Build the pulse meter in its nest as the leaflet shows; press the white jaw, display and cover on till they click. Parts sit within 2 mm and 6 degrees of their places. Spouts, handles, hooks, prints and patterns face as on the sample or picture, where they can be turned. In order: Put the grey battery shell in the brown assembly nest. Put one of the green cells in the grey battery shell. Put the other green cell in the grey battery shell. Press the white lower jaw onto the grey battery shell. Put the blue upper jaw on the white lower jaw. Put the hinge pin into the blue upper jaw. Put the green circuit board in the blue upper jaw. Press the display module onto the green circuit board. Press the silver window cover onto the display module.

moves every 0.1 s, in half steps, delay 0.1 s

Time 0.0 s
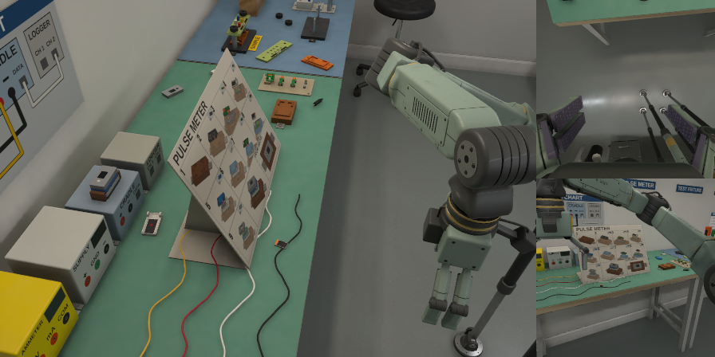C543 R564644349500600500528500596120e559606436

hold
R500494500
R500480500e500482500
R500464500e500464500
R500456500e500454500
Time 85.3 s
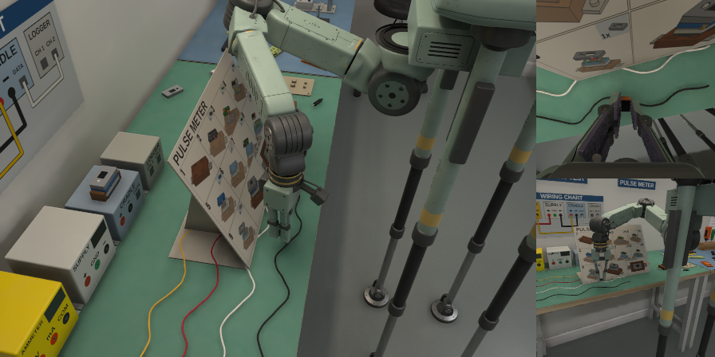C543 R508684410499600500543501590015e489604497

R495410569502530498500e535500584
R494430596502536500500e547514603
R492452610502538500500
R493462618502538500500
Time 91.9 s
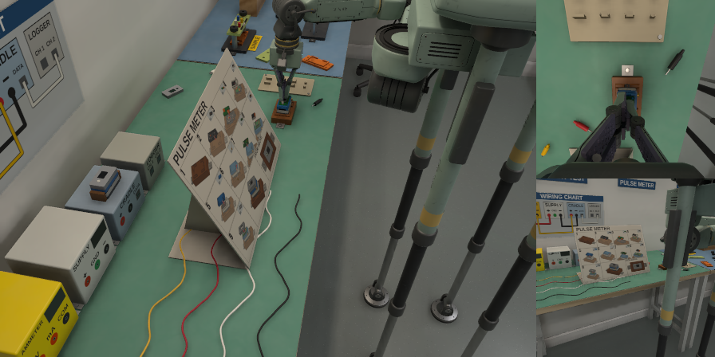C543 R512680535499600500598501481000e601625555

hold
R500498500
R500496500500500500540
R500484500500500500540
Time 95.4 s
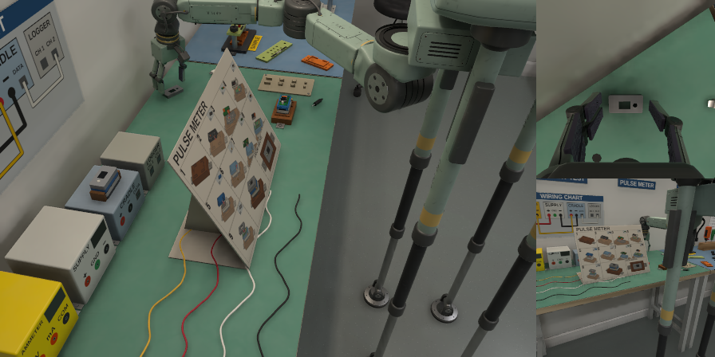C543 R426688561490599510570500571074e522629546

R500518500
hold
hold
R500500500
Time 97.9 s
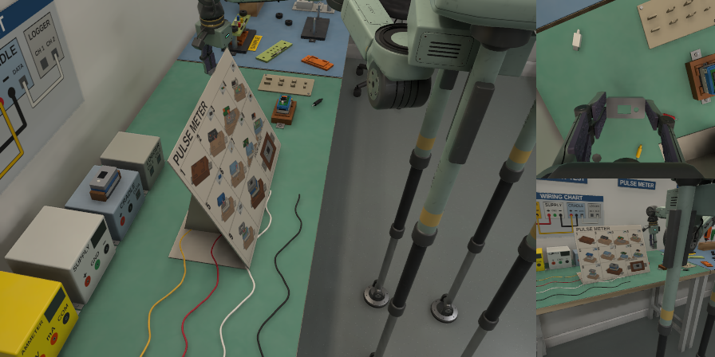C543 R469669547507599512580502440060e551614556

R624502458496608499500
R624502458498606496500
R622504459498602496500
R616510461498586498500
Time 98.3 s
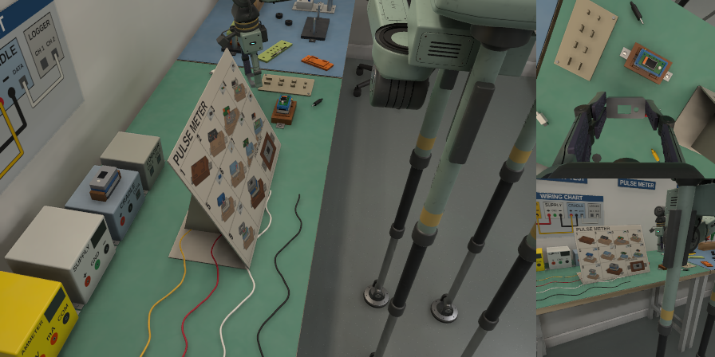C543 R495669539513599503518501402060e572608557

R601516467498560500500
R568522477498530498500
R537526487498512498500
R513520494
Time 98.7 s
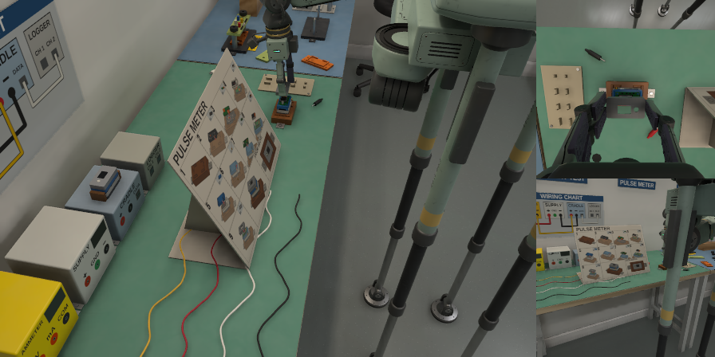C543 R512672533513599498481500402060e592606554

hold
R500500500
hold
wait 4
R498514498
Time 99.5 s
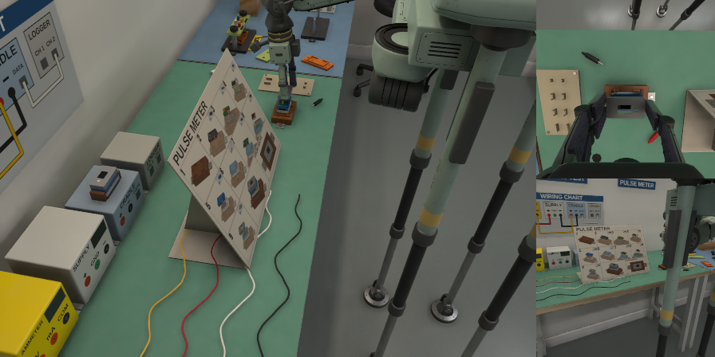C543 R513674533514599497481500402060e593607554

R496526497500498500500
R496532499
R498528500
R500526500
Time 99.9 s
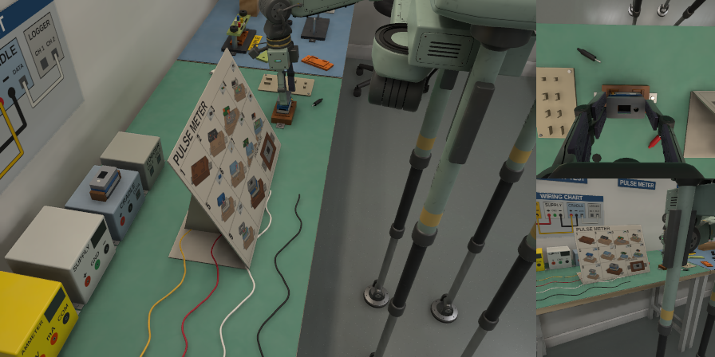C543 R513679532514599497482500402060e592609555

R500522500
R500518500
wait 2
R500510500
R500502500
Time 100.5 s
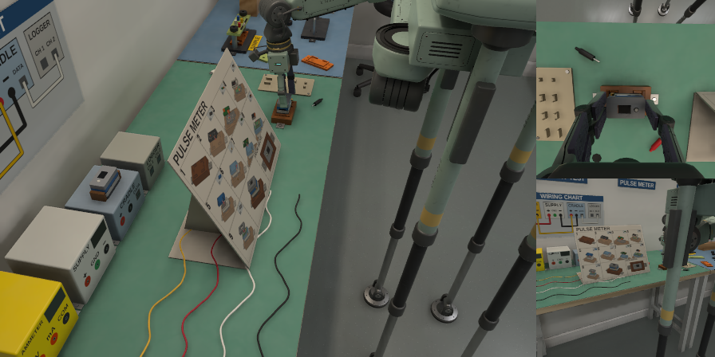C543 R513680532514599498481500402060e591610555

hold
hold
R500500500500500500500
hold
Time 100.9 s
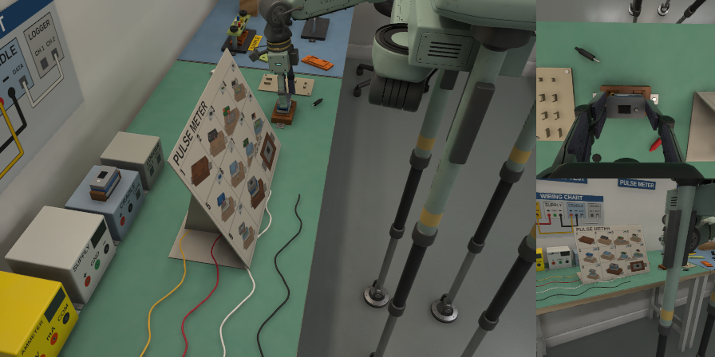C543 R513680532514599498481500402060e591610555

hold
hold
R500500500500500500512
hold
hold
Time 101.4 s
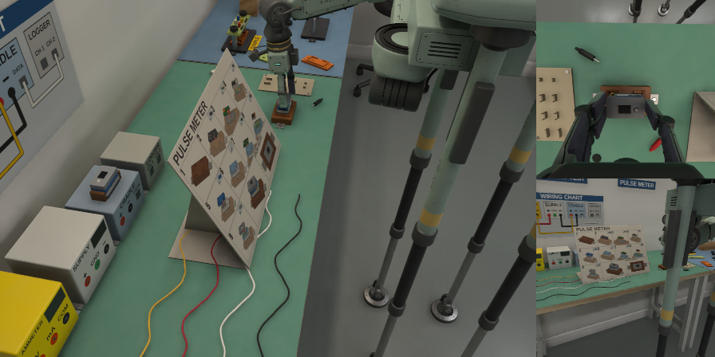C543 R513680532514599498481500402062e591609555

hold
hold
R500488500
R500474500498500502500
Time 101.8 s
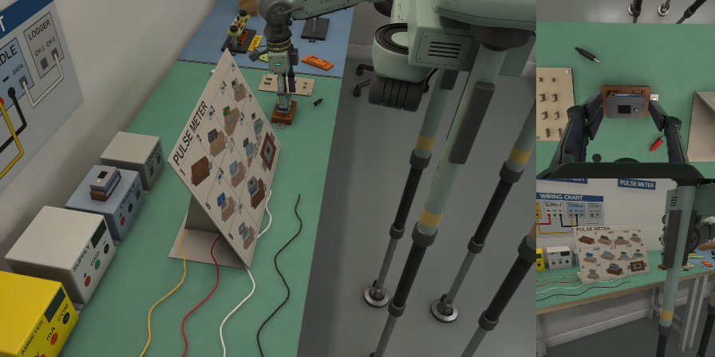C543 R513680532514599498482500402072e591609555

R506448499
R514426498500500500500
R526414495
R535416494
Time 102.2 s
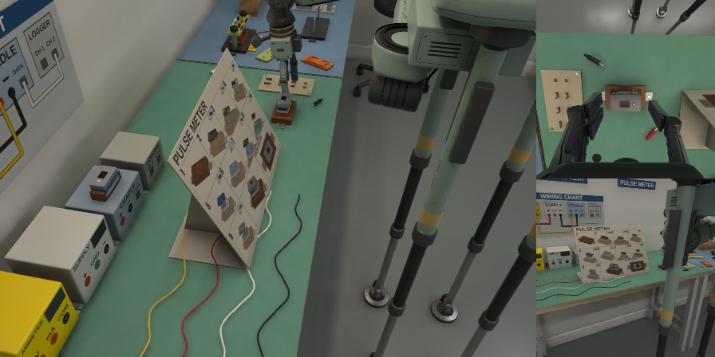C543 R515668532513599497482500402072e594605553

R535434494
R528458495
R516478496
hold
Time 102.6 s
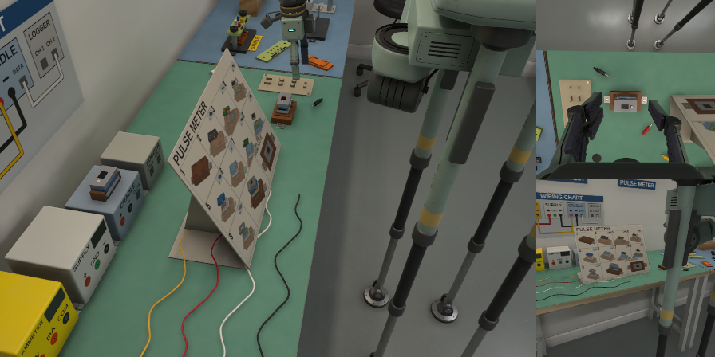C543 R521657531513599498482500402072e601599548

R502500500
hold
hold
hold
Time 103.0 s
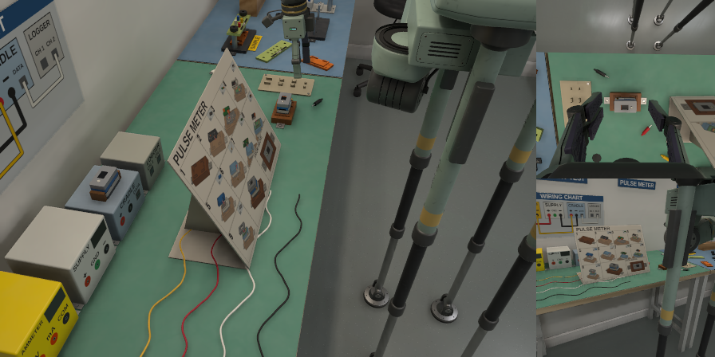C543 R521656531513599497482500402072e602599548

hold
hold
hold
hold
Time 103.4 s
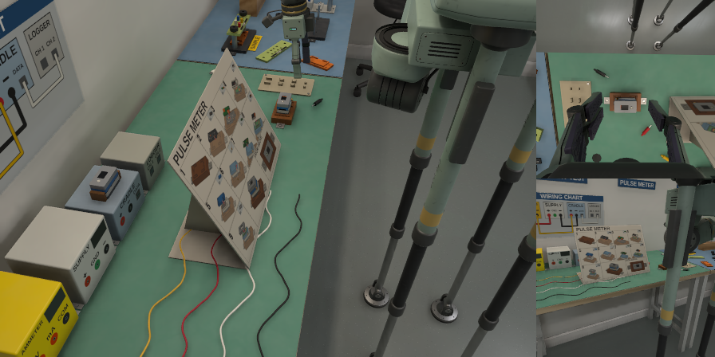C543 R521656530514599497482500402072e602599548

done
